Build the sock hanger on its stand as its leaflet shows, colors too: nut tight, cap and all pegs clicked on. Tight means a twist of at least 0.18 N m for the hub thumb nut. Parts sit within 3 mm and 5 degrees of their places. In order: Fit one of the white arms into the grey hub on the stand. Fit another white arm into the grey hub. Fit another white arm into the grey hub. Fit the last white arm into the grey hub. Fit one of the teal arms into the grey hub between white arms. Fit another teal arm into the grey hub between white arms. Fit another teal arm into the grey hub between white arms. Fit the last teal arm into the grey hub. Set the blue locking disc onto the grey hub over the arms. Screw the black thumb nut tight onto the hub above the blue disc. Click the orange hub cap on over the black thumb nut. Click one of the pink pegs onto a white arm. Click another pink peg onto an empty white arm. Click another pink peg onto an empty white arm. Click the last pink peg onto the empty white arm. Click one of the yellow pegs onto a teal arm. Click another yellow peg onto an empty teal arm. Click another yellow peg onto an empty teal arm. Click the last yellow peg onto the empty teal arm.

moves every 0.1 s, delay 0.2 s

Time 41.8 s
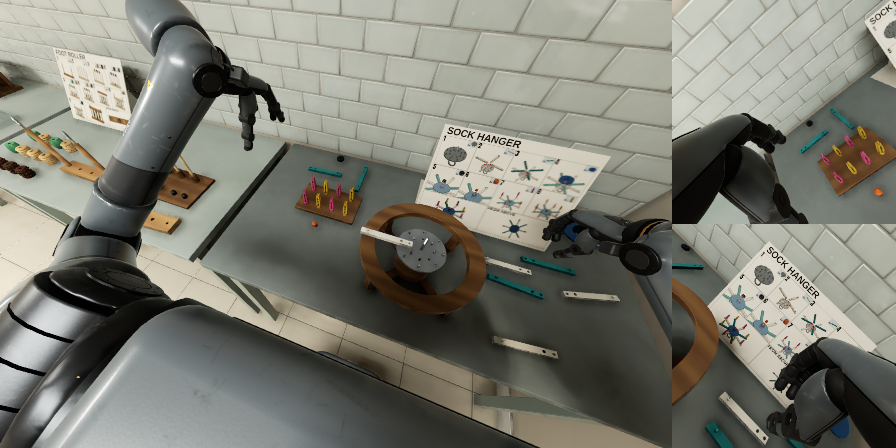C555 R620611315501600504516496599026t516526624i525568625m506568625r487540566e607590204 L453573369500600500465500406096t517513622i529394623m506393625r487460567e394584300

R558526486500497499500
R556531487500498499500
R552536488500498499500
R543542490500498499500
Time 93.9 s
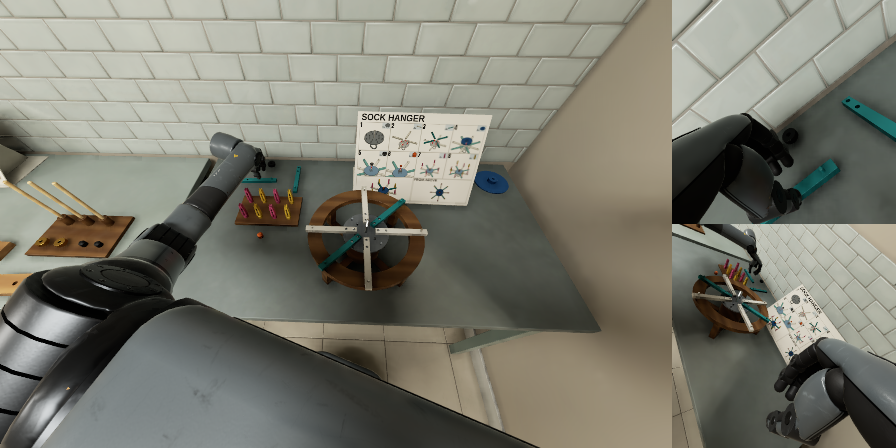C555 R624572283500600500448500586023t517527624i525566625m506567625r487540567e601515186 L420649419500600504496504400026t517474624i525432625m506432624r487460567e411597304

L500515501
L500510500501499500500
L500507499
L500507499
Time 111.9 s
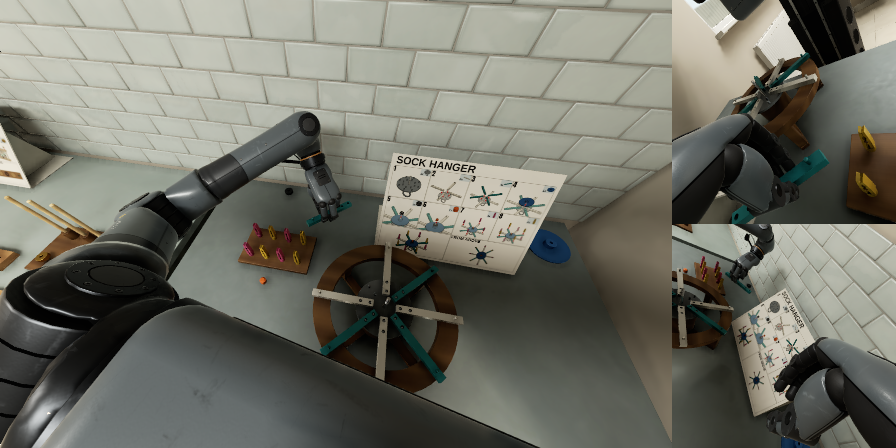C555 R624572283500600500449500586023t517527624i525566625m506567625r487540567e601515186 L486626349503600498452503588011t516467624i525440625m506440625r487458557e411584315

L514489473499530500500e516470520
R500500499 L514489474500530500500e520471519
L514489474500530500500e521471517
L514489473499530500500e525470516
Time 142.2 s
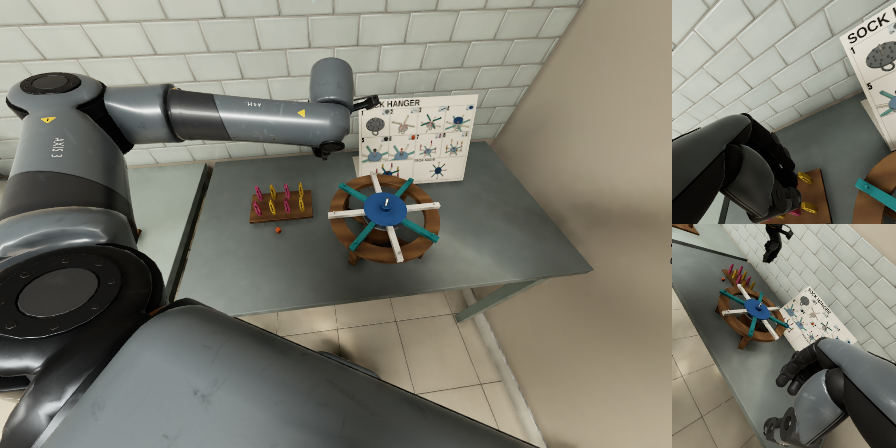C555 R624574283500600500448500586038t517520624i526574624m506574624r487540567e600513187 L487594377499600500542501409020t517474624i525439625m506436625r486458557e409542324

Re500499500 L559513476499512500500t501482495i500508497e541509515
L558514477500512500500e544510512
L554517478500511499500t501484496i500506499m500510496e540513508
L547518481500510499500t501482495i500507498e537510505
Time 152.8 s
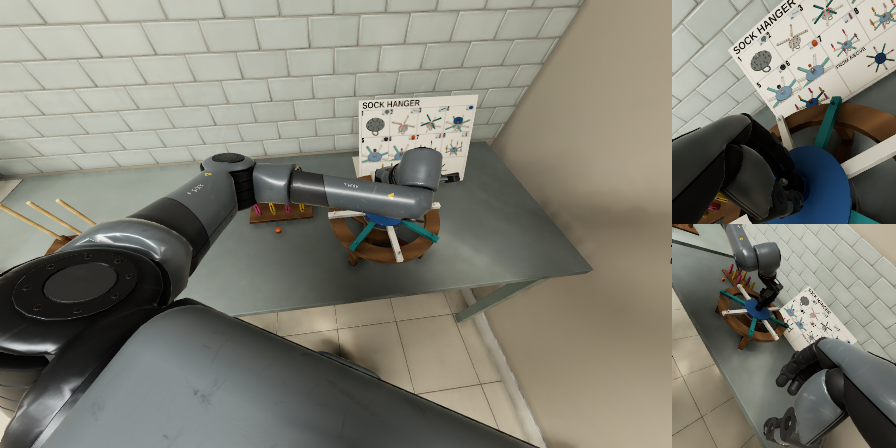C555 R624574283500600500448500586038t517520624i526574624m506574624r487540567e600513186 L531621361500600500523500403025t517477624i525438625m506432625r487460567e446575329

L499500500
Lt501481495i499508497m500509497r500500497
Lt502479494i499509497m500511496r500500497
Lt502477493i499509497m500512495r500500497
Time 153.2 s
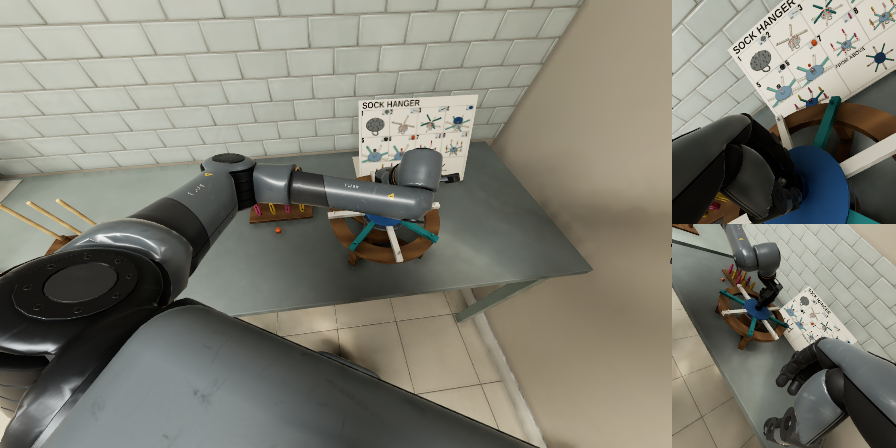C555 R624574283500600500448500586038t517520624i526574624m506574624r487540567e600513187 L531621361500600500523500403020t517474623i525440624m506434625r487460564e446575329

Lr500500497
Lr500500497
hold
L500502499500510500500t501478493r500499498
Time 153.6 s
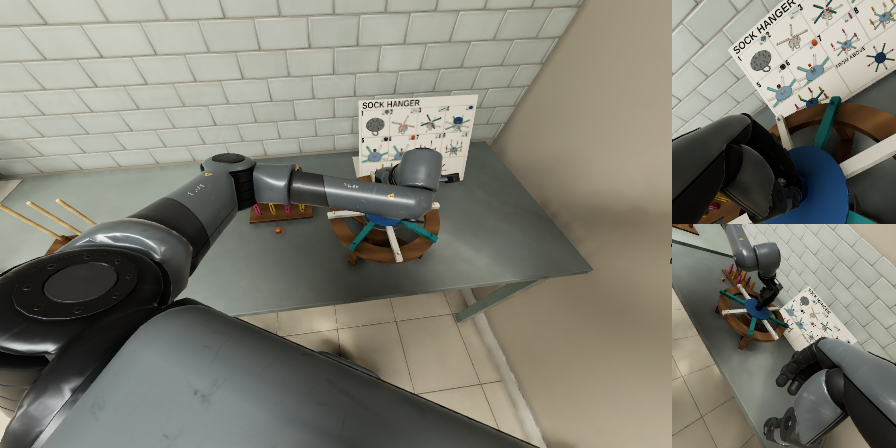C555 R624574283500600500448500586038t517520624i526574624m506574624r487540567e600513187 L531621361500600500523500403019t517473623i525441624m506434625r487460560e446575329

L500505499500524500500
L499506498500539500500t501478493m500513495r500499499e465489501
L498505498500550500500t501476491i499507497m500514494r500499499e457482500
L497504499499555500500t501473490i499508497m500516493r500499499e457480498
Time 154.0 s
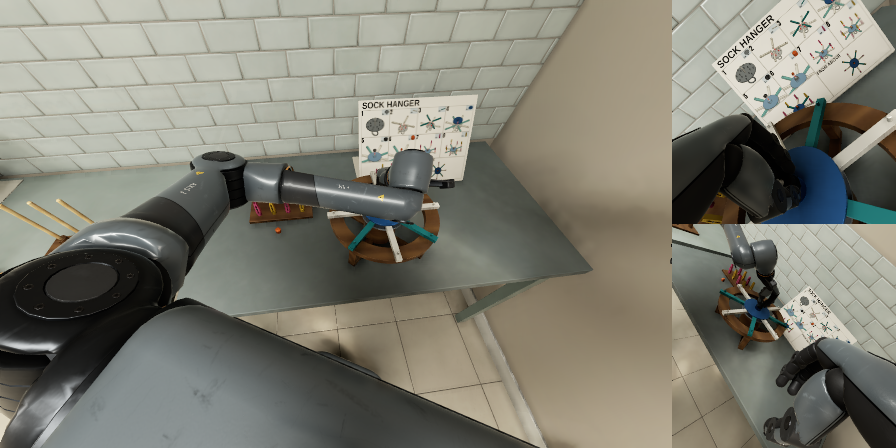C555 R624574283500600500448500586038t517520624i526574624m506574624r487540567e600513187 L532622360500600500498500400015t518471623i524443623m506435624r487459558e441574330

L497504500499557500500t501472489i499509497m500517493r500499499e463478497
L497504501500552500500i499508497e474477498
L497504502500546499500r500499500e486472501
L497504503499543499500e497470504
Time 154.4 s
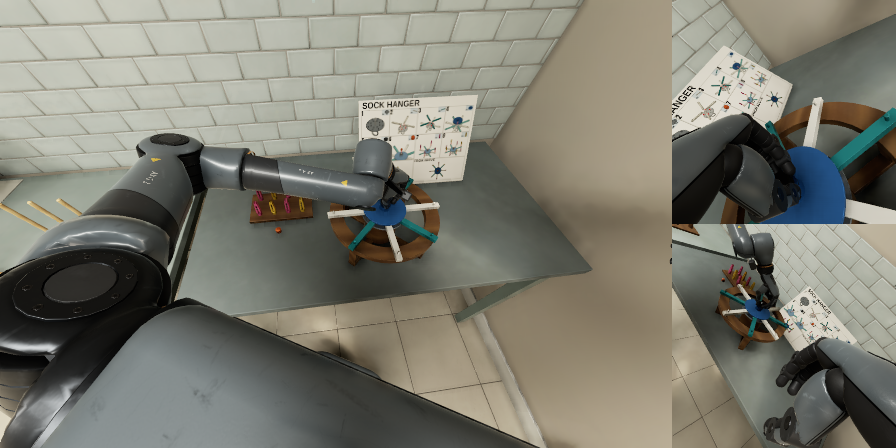C554 R624574283500600500448500586038t517520624i526574624m506574624r487540567e601513187 L532622359499600500426500433012t519470623i524445622m506436623r486458556e426565330

L497503504499540500500e506478505
L497503505500538500500
L498503505500538500500
L499503505500540500500t497474489i500506497e524505506
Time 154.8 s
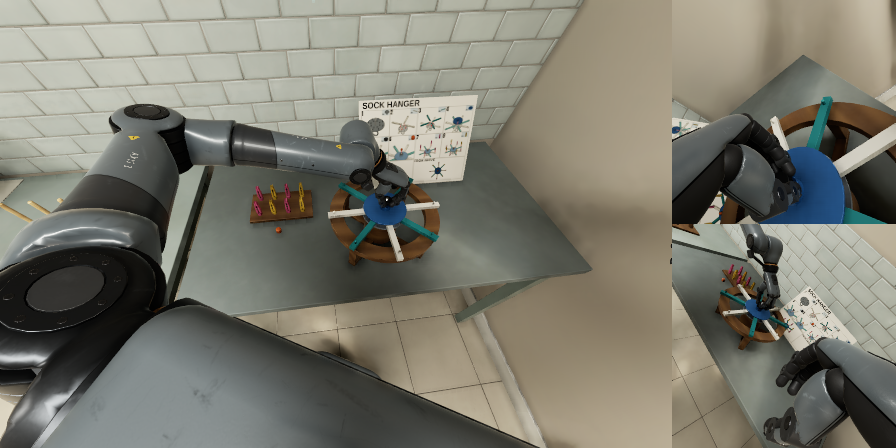C554 R624574283500600500448500586038t517520624i526574624m506574624r487540567e601513187 L531622359500600500401500489011t520469622i524446622m506436623r486457556e424554331

R501501502 L500503505499543500500e531508506
L501503505500546500500
L502503505500552500500t500474489i499508497m500514494
L503503505500556500500
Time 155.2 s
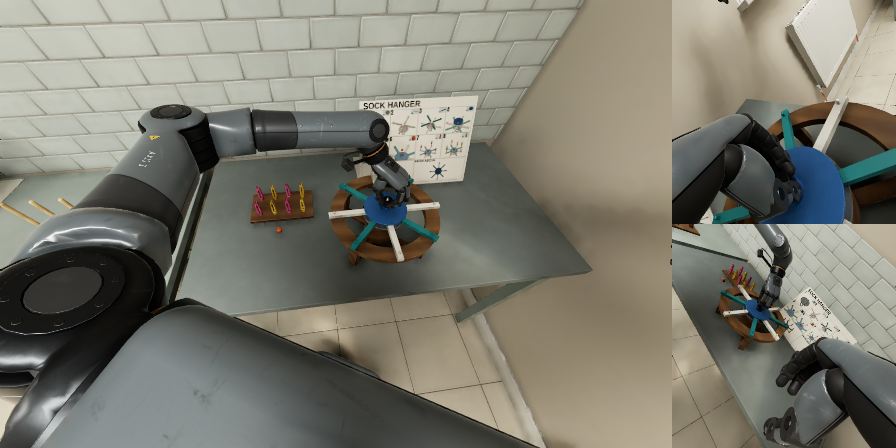C554 R625573283500600500448500586038t517520624i526574624m506574624r487540567e601513187 L530622359500600500413499549010t521468622i524446622m506436623r486457557e433555334

L504503505499557500500e569502496
L505503504499553500500e568498491
R503502501 L506504503500544501500e556497487
L505504501501531501500e539498490
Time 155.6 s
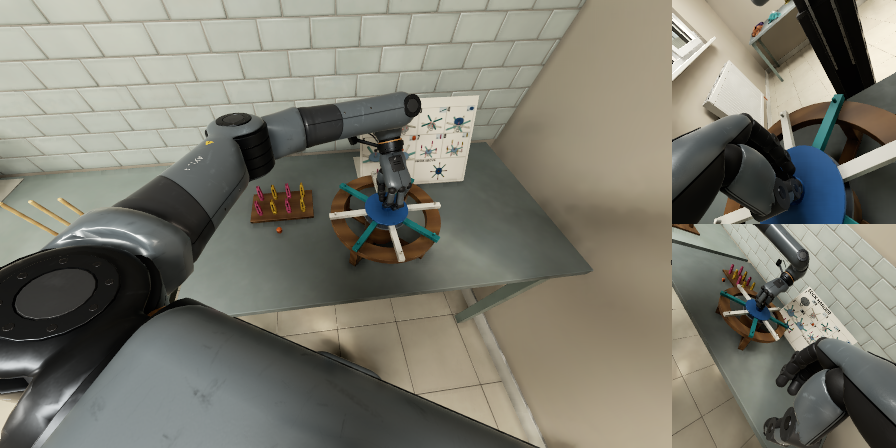C555 R625573283500600500448500586038t517520624i526574624m506574624r487540567e601513187 L529622360501600500476501597010t523467622i524444623m506436623r486457557e456559333

L506504500500515500500
L506504499
hold
L506504499
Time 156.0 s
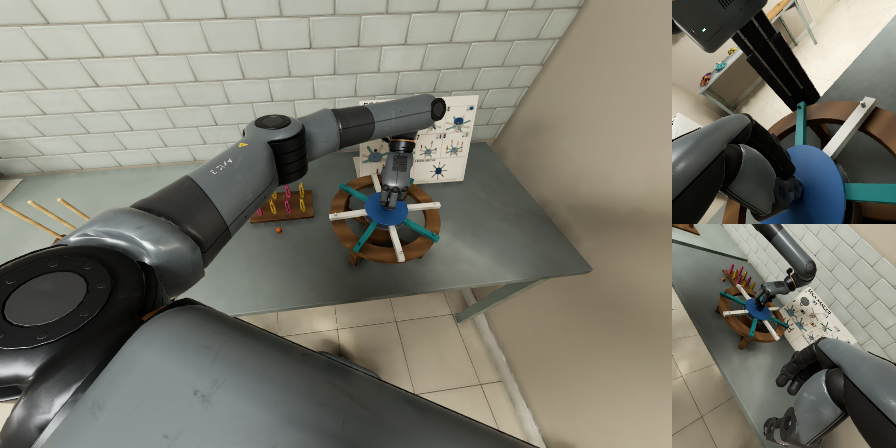C555 R625573283500600500448500586038t517520624i526574624m506574624r487540567e601513187 L529622360500600499513501599009t523467622i524444623m506436623r486457557e471558330

L506502499t498486495i500505498m500508497
R502501502 L506499498t500499500i500501500m500501500
R502501502 L506498498t500501500i500499500m500499500
Lt499501500i500499500m500499500
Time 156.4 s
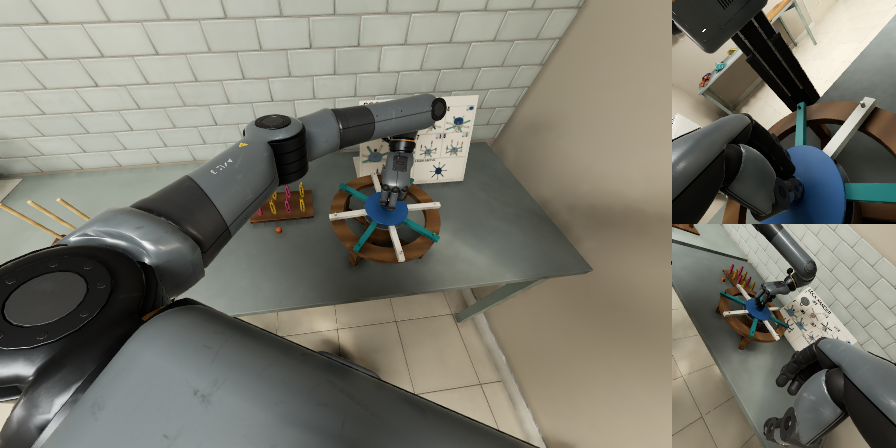C555 R625573283500600500448500586038t517520624i526574624m506574624r487540567e601513187 L529622360500600499513501599010t523467622i524444623m506436624r486457557e471558330

L504500499500493500500t499501500i500499500m500498500
L504500500500480500500t498502500i500499500m500498500
R500500501 L503500501500466500500t496509501i501489501m500492500r500501503
L503500501500453499500t493511501i501486501m500491500r500501505e447499510
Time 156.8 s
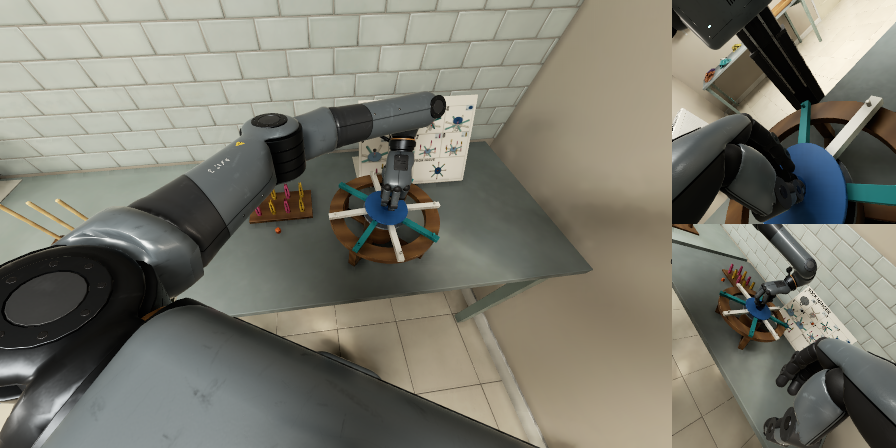C555 R624574283500600500448500586038t517520624i526574624m506574624r487540567e600513187 L529621360499600500504500600016t525469622i525441623m506433624r486457557e470557330

L501500500500445499500t493510501i501486500m500494500r500501505
L499500498499443500500t495504500i501493500m500500501r500501505
L499499497499445499500t499500500i500499500m500502500r500501505
L500499498500449499500i500502500m500502500r500501504e454485496
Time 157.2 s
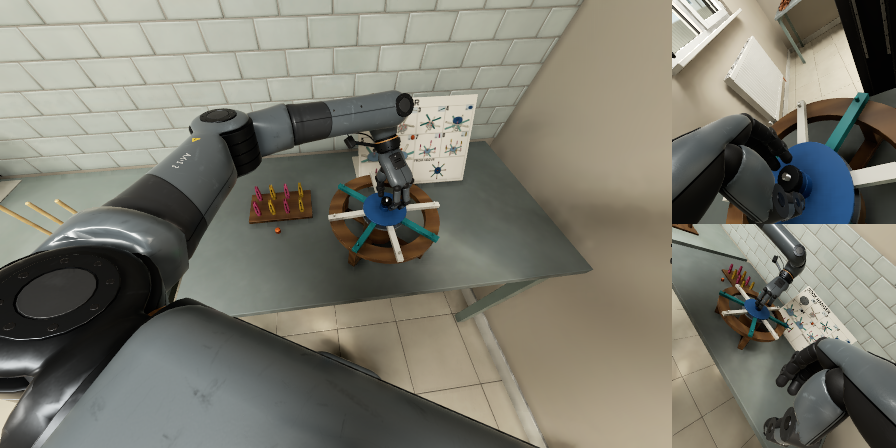C555 R624574283500600500448500586038t517520624i526574624m506574624r487540567e600513186 L530622360499600501438499578039t517481623i526425624m506425624r487458562e449557333

L501500498500453499500e466473496
L501500499500458499500
L500501499499463499500
Re501500500 L501500498499465499500e484506495
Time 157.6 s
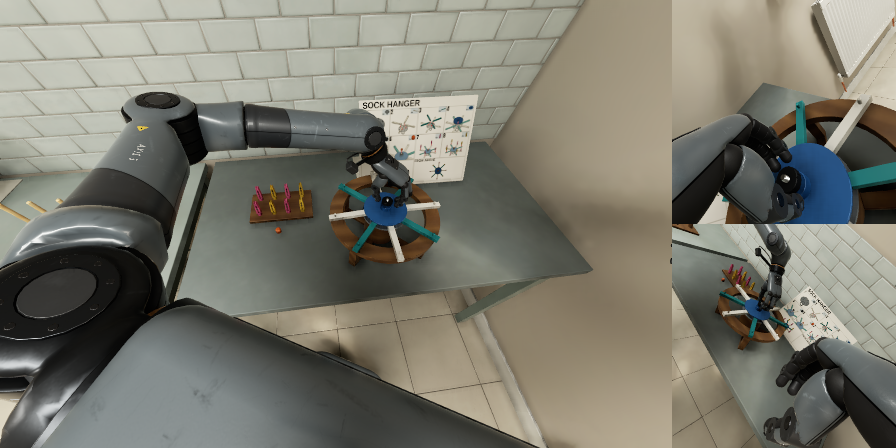C555 R624573283500600500448500586038t517520624i526574624m506574624r487540567e601513187 L530621360499600501401499515037t517480623i526426624m506427624r487459566e430551333

L501500497500463499500e484534493
L500500499501458499500e489549491
L500500501501454499500
L501500501501448500500
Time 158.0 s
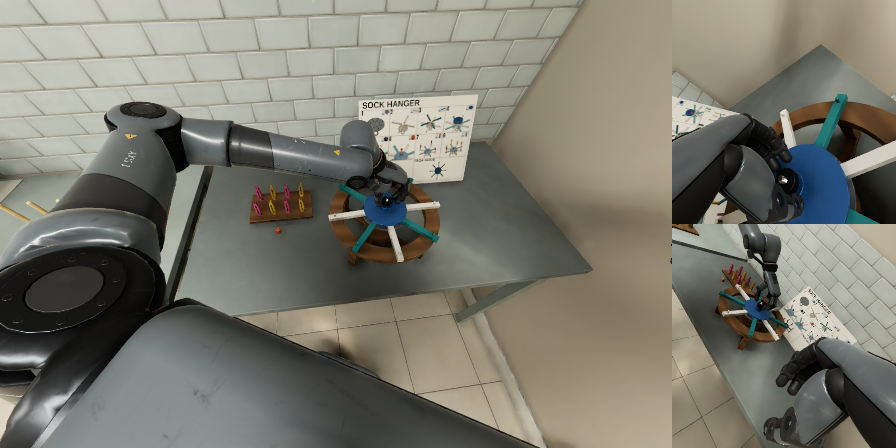C555 R624573283500600500448500586038t517520624i526574624m506574624r487540567e601514187 L530621359499600499408499461036t517480623i526426624m506427624r487459566e423553330

L503500501500444500500
L502500501500443500500
R501500499 L501500501501445501500t500498500i500502500m500503500
R500500499 L500500502501453501500t500492500i499508500m500509500e543514500
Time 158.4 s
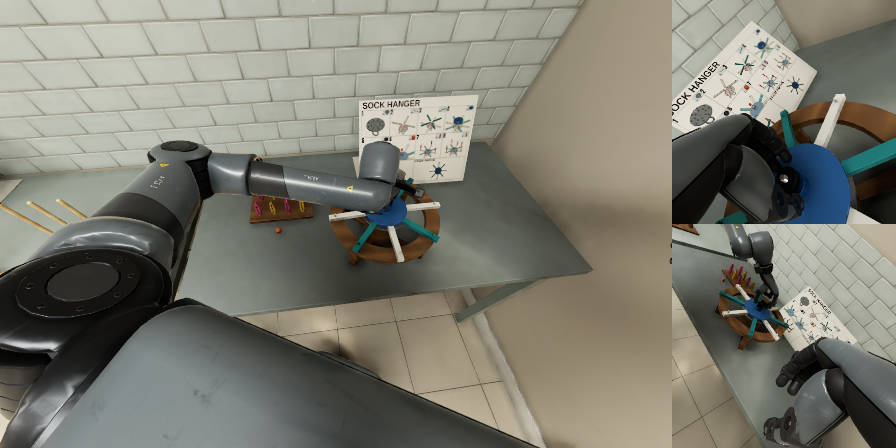C555 R624574283500600500448500586038t517520624i526574624m506574624r487540567e601514187 L531621360501600499463499407036t517480623i526426624m506427624r487459566e428568329

R499500500 L499500502501465501500t500496500i500504500m500505500
L499500501501481501500t500497500i500504500m500505500
Lt500502500i500504500m500505500
L500500500500499501500
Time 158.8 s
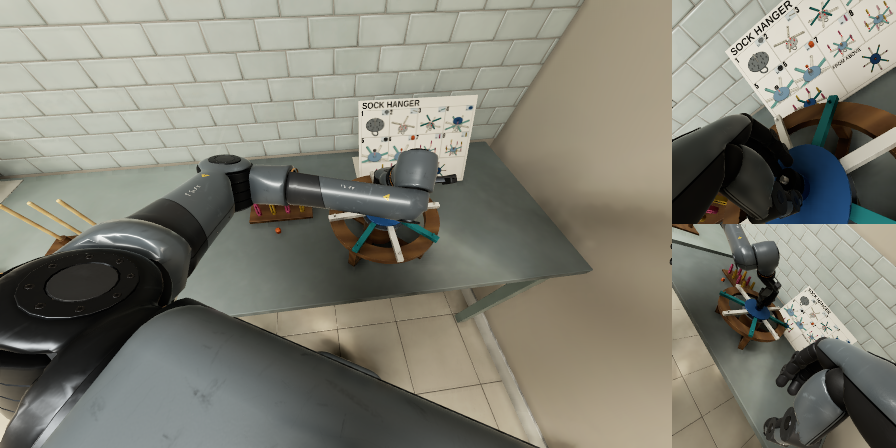C555 R624574283500600500448500586038t517520624i526574624m506574624r487540567e600513186 L531621360501600500523500403027t517476623i525432624m506433624r487459566e444575329

Li500504500m500499500
L500500500i500504500
Li500504500
Lt501492499i500502499m500505498
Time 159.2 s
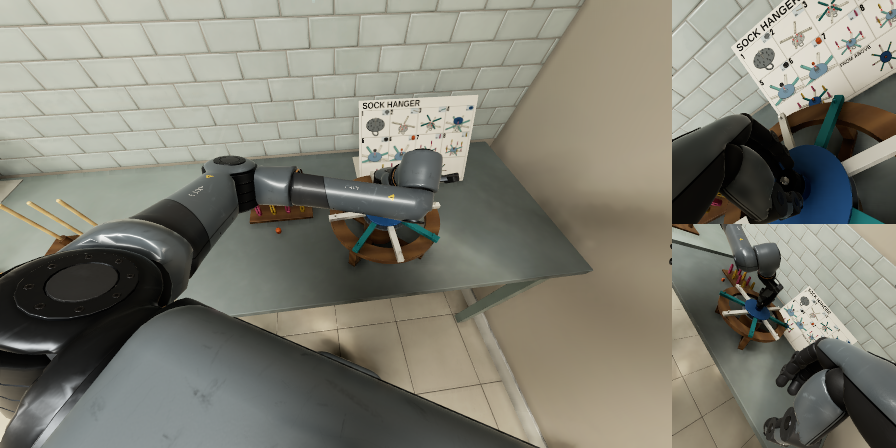C555 R624574283500600500448500586038t517520624i526574624m506574624r487540567e601513186 L531621360500600500525500403026t517478623i525436624m506435625r487459566e446576329

Lt502482496i499507498m500510497r500500497
Lt502481495i499508497m500510496
Lt502479494i499510496m500510496r500500497
Lt502478494m500510496r500500497
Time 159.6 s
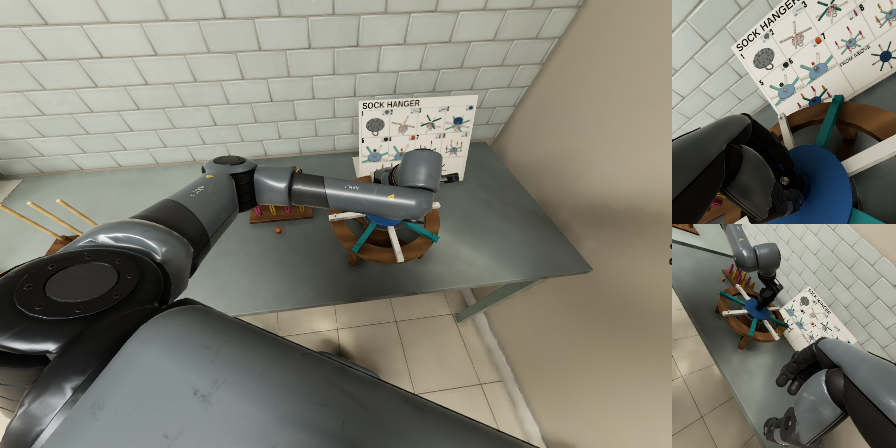C555 R624574283500600500448500586038t517520624i526574624m506574624r487540567e601513186 L531621360500600500525500403022t517475623i525437624m506437624r487459565e446576329

Li499510497r500500497
Lr500500497
Lr500500497
L500501500500503500500
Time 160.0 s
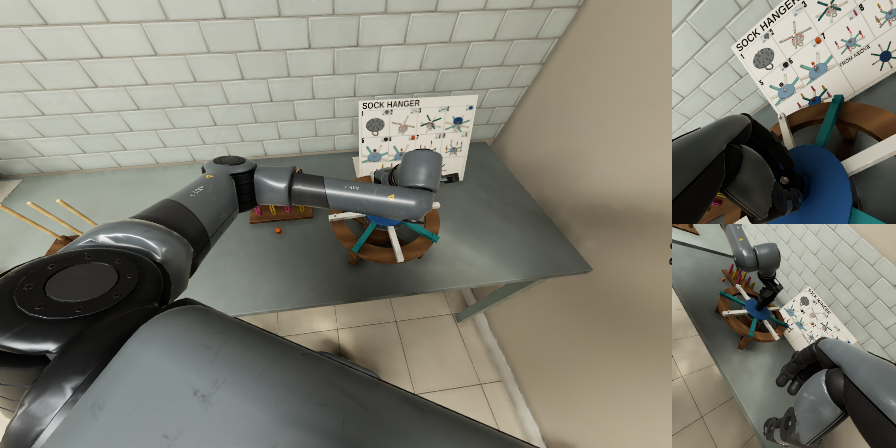C555 R624574283500600500448500586038t517520624i526574624m506574624r487540567e601513186 L531621360500600500525500403021t517475623i525437624m506437624r487459561e446576329

L500504499500515500500r500499498
L501506499500530500500
L501507499499544500500t502475492i499512496m500512495r500499499e462486502
L500506498499553500500t503472490i499513495m500513494r500499499e456481500
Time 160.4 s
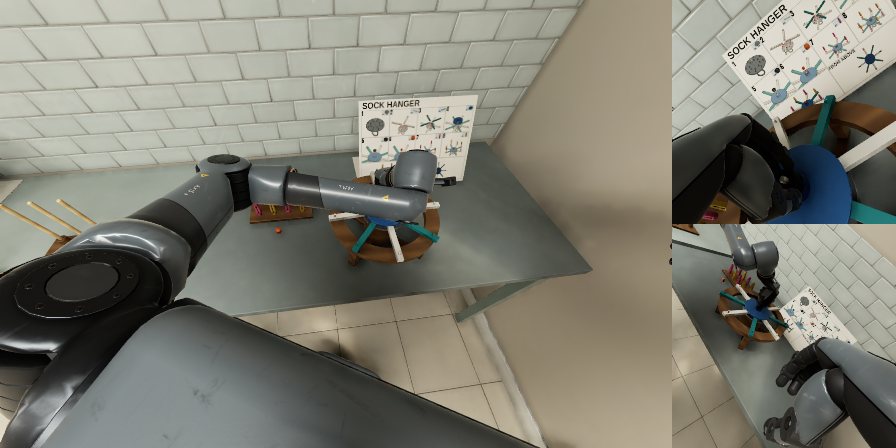C555 R624574283500600500448500586038t517520624i526574624m506574624r487540567e601514187 L531622361500600501510501401021t517475623i525437624m506437624r487459558e444575329

R501500501 L501506498499557500500t504469489i499514495m500515494r500499499e460482497
L501506498499556500500e468479497
L500506498500551499500e480475500
R502501501 L500506498500546499500e492472503
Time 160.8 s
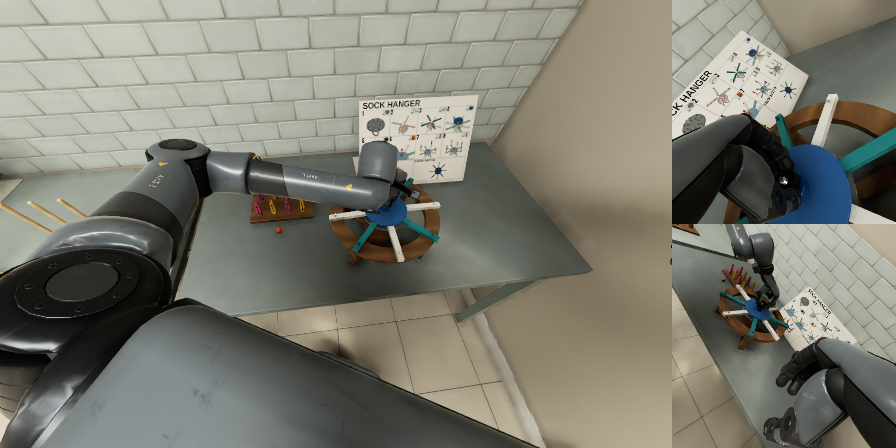C555 R624574283500600500448500586038t517520624i526574624m506574624r487540567e601514187 L532622360499600500437500423020t516475623i525438624m506437624r486457557e428568330

L500506499499543500500
L500506500499540500500
L500506500499538500500
L500506500499539500500e518510504
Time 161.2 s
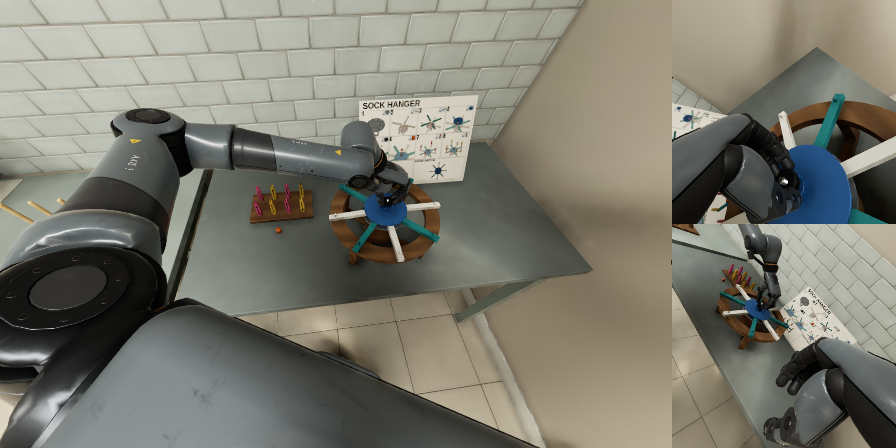C555 R625574283500600500448500586038t517520624i526574624m506574624r487540567e601514187 L531622360500600501402500480020t516475623i525439624m506438624r486457557e423556331

L501506500499543500500e524528502
L500506500499546500500e534527503
R501501503 L500506501499551500500
R501501502 L500506501500555500500
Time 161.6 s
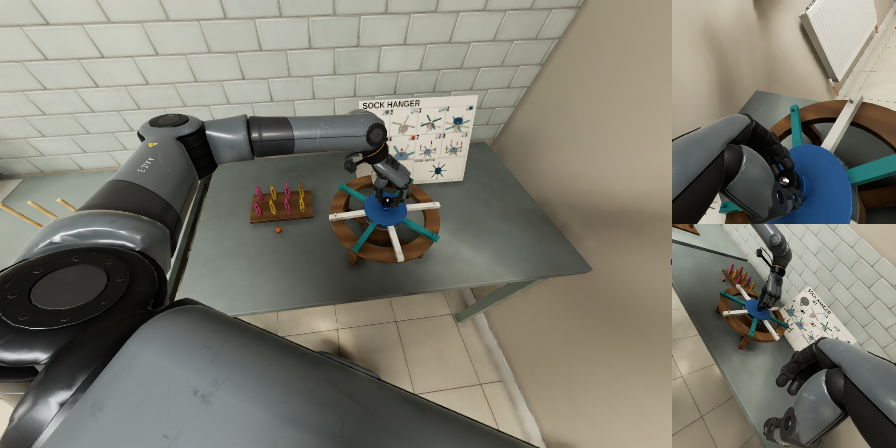C555 R625573283500600500448500586038t517520624i526574624m506574624r487540567e601513187 L531622360500600501408500540020t517475623i525438624m506438624r486457557e431559332

L500506501500557501500e564499499
L501506500499556501500t501476493i499510497m500510496e567492494
L501503500499548501500t500492498i500504499m500504499e558491491
L501500499500536501500t500501500i500499500m500499500
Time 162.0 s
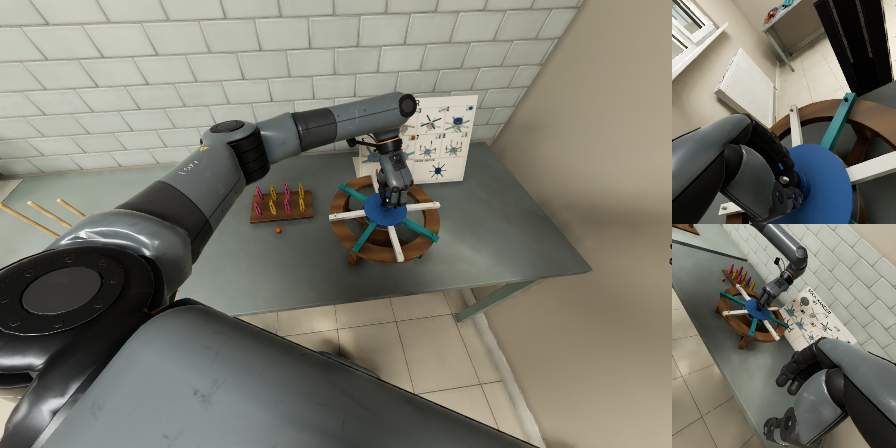C555 R624574283500600500448500586038t517520624i526574624m506574624r487540567e601514187 L530622360501600501466500594020t518475623i525438624m506438624r486457557e452562333

L501500499500521501500t500501500m500499500
L501500499500506500500t499501500i500499500m500498500
L500500501500487500500t500502500i500498500m500497500
L499499502500471500500t500504500i501494500m500493500r500501502
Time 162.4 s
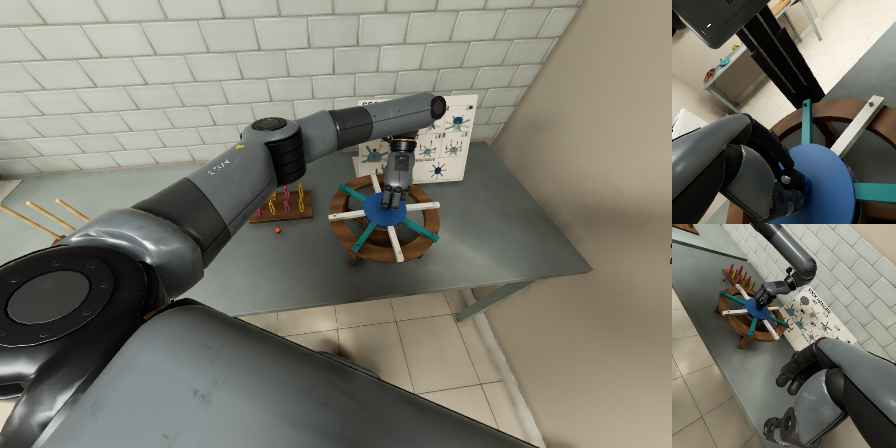C555 R624574283500600500448500586038t517520624i526574624m506574624r487540567e600513186 L530622359500600500509500600024t518477624i525436624m506437624r486457557e469559330

L499500501500457500500t499504500i501492500m500492500r500501505e454502511
L499500500500448500500t499501500r500501505
L498500499499444500500r500501506
L499499498499444499500r500501505e438497498
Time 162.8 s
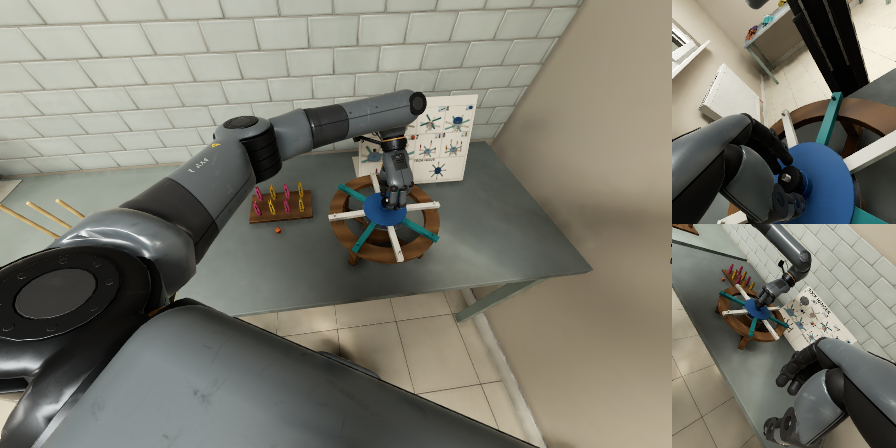C555 R624574283500600500448500586038t517520624i526574624m506574624r487540567e600513186 L530622360499600501461499592035t517481624i526429624m506429624r487458560e458560332

L500499498500447499500t500499500m500499500r500501504
L501500498500451499500
L501500498500455499500
L500500498500459499500
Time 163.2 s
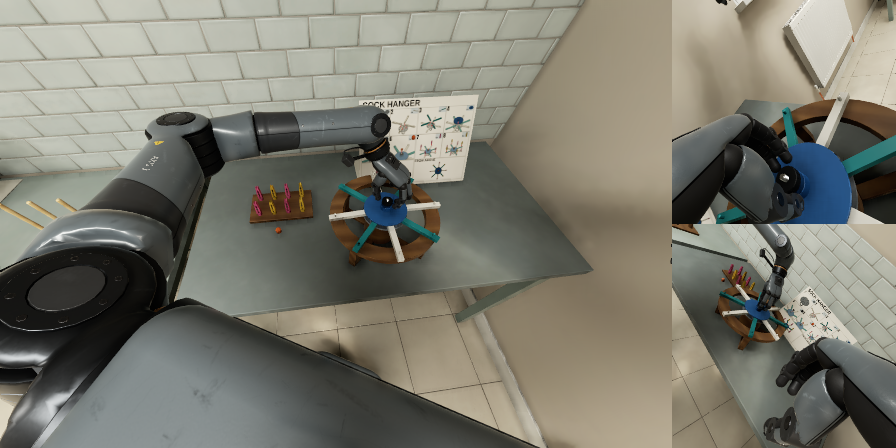C555 R624573283500600500448500586038t517520624i526574624m506574624r487540567e601514186 L530622360499600501406498535036t517480624i526427624m506427624r487460566e433558333

L501500498500461499500e482515492
L502500498500459499500e488536490
L501500500500455499500
L501500501501452499500
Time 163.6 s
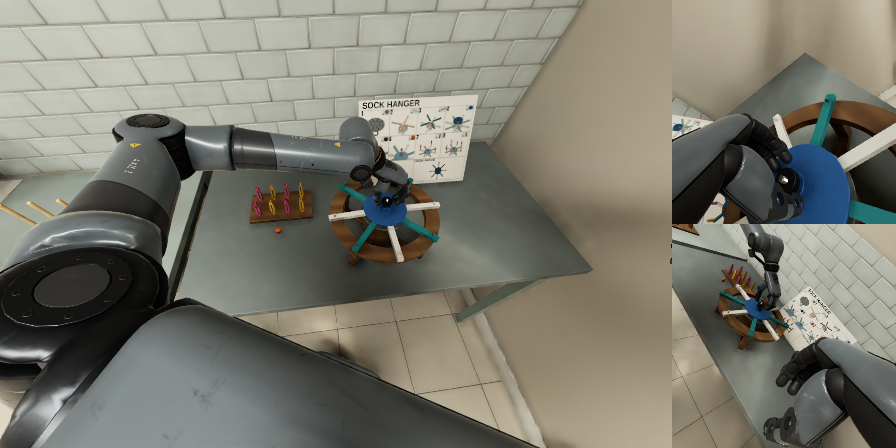C555 R624574283500600500448500586038t517520624i526574624m506574624r487540567e601514187 L530622359499600499404499473036t517480624i526427624m506427624r487460566e423558330

L501500501501447500500
L502500500501444500500
L502500501501443500500
L501500501501446501500t500496500i500503500m500503500
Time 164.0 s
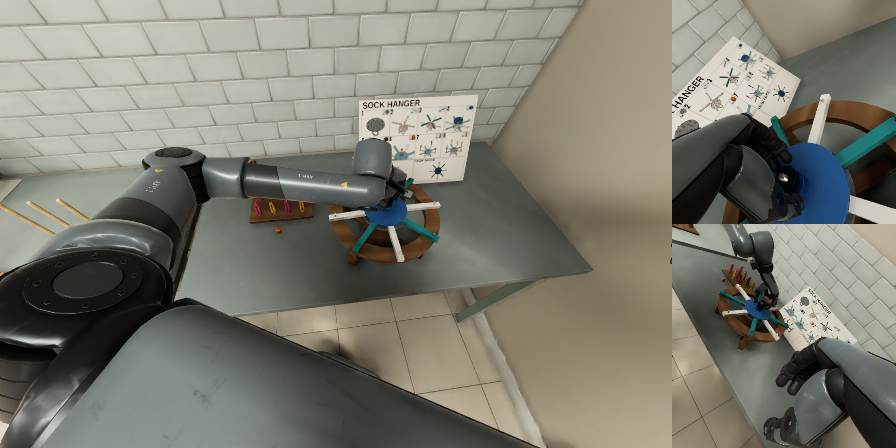C555 R624574283500600500448500586038t517520624i526574624m506574624r487540567e601514186 L531622359500600499448499415036t517480624i526427624m506427624r487460566e425571328

L500500502501454501500t500490500i499509500m500509500
L500500502500466501500t500495500i500504500m500504500e533507498
L499500501500482501500t500496500i500504500m500504500
Lt500502500i500504500m500500501
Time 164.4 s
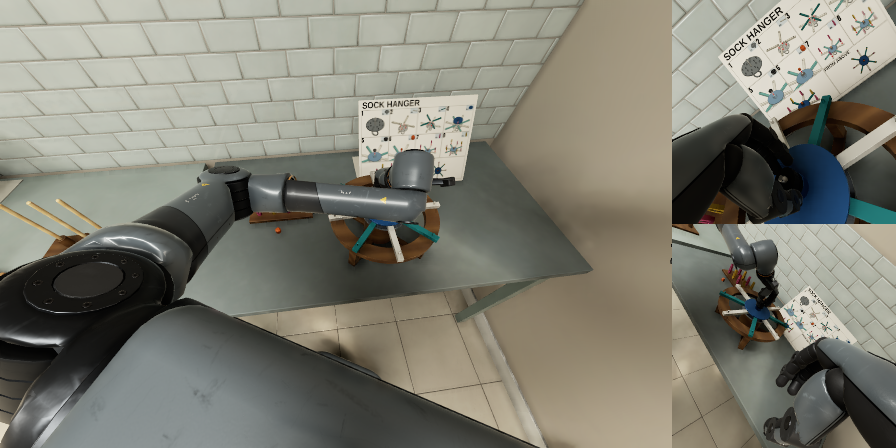C555 R624574283500600500448500586038t517520624i526574624m506574624r487540567e600513186 L531622360501600500519500402025t517474624i525432625m506432624r487460566e443580327

hold
Li500504500m500499500
Lt500496499i500501500m500502499
Lt501486497i500505499m500507498r500500498
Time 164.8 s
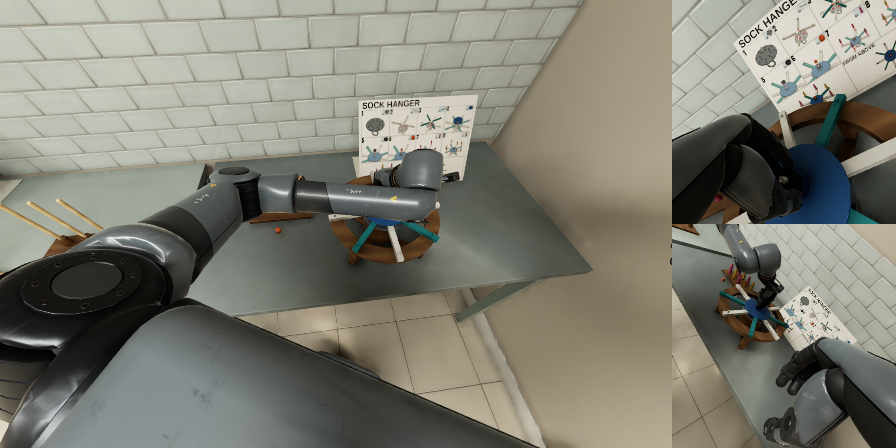C555 R624574283500600500448500586038t517520624i526574624m506574624r487540567e601513186 L531622360500600500529500404025t517476624i525436625m506433625r487460566e447580327

Lt501482496i499507498m500508497r500500497
Lm500507497r500500497
Lt501482495i499509497m500509497r500500497
Lt502478493i499511496m500510496r500500497
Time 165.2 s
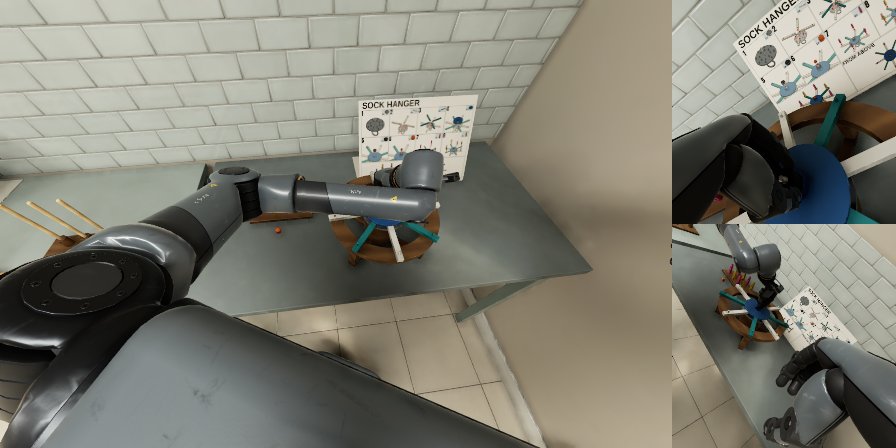C555 R624574283500600500448500586038t517520624i526574624m506574624r487540567e600514187 L531622360500600500528500404020t517473623i525437625m506435624r487460564e447580327

Lr500500497
Lm500510496r500500497
L500500500500504500500
L500503500500517500500r500499498
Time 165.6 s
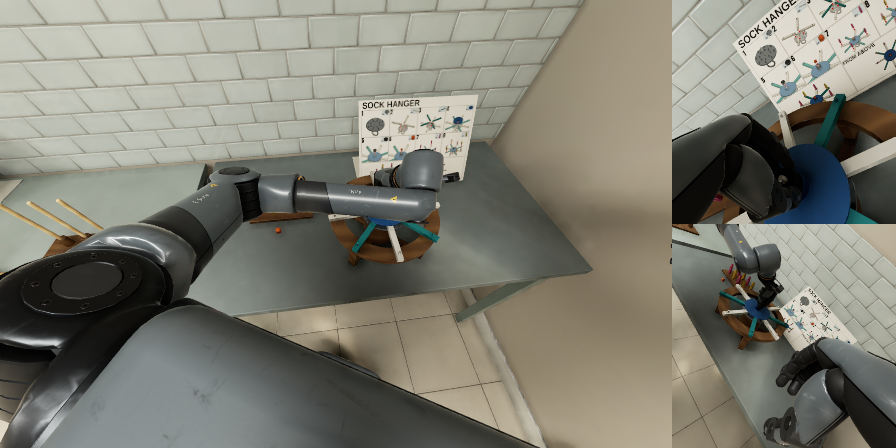C555 R624574283500600500448500586038t517520624i526574624m506574624r487540567e600514186 L531622360500600500528500404019t517472623i525437624m506435624r487460560e447580327

L500506500500532500500
L500506499500544500500t503475491i499511496m500511495r500499498e460487502
R500500501 L501505499500553500500t503472490i499513496m500513495r500499499e456482501
L501505499499557500500t504469488i499514495m500514494r500499499e459480499
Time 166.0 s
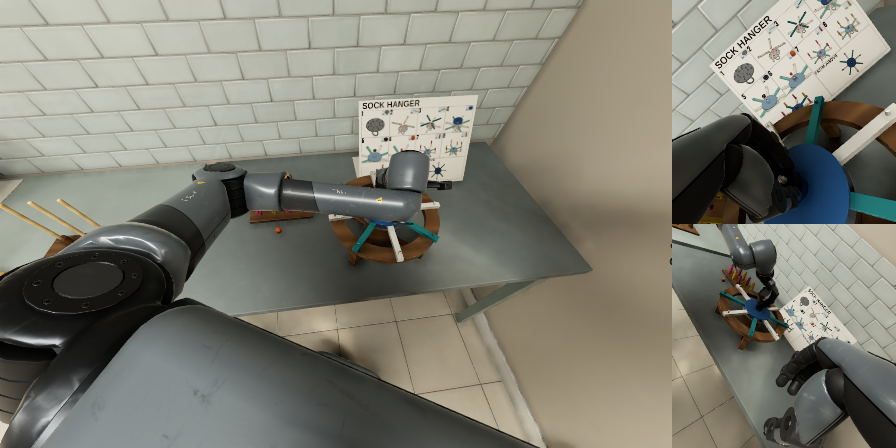C555 R624574283500600500448500586038t517520624i526574624m506574624r487540567e601514187 L531622361500600500495500400019t517472623i525438624m506435624r487459558e441579328

L501505499499556500500i499514495r500499499e467479499
L501505499500552499500e478476501
R502501501 L501505499500548499500m500514494e489471504
L501505500499544500500
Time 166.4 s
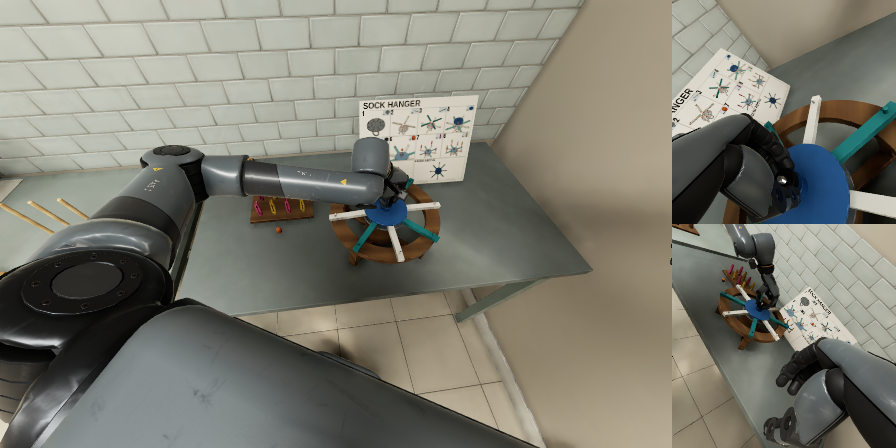C555 R624573283500600500448500586038t517520624i526574624m506574624r487540567e601513187 L532622360499600500423500436018t516472623i525438624m506436624r486458556e425570328

L501505500499542500500
L501505500499541500500
L501505500499543500500
L502505500499544499500e529507506
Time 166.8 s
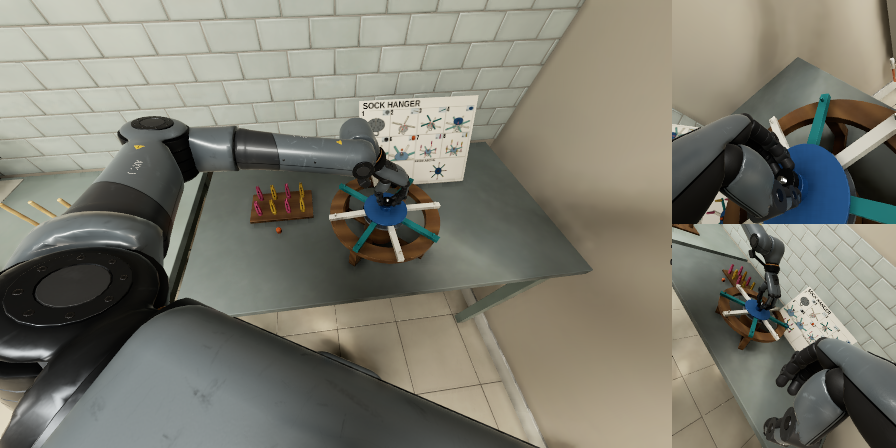C555 R625574283500600500448500586038t517520624i526574624m506574624r487540567e601514187 L531622360499600501400499495018t517473623i525439624m506436623r486457556e424559331

L502505500499548499500e538506506
L502505500499553500500
L502505500500556500500
L503505500500557500500
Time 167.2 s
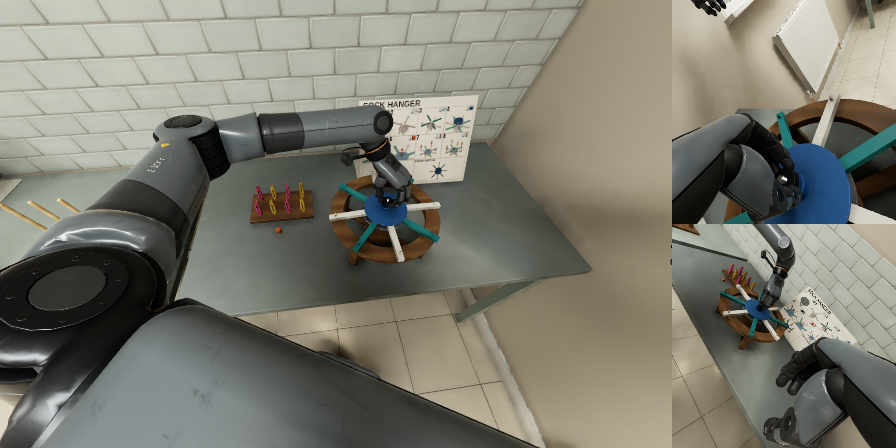C555 R625573283500600500448500586038t517520624i526574624m506574624r487540567e601514187 L531622360500600501420500560018t518472623i525438624m506437623r486457556e436559333

L503503499499553501500t500482494i499508497m500507497
L503500499499544501500t499499500i500501500m500501500e553492490
L503499498500531501500t500501500i500499500m500499500
R500500501 L502499498500515500500t499501500i500499500m500499500
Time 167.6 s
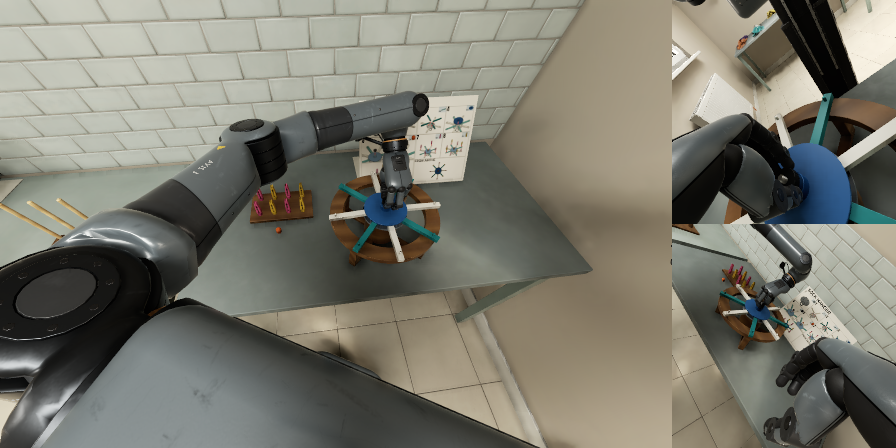C555 R625574283500600500448500586038t517520624i526574624m506574624r487540567e601513187 L530622360500600500487500599019t519473623i525438624m506436623r486457556e461561332

L502499499500498500500t499501500i500499500m500498500
L502499501500481500500t499501500i500498500m500497500
L501499501500466500500t498505499i501492500m500493500r500501503
L499500501500454500500i501491500r500502506e447503509
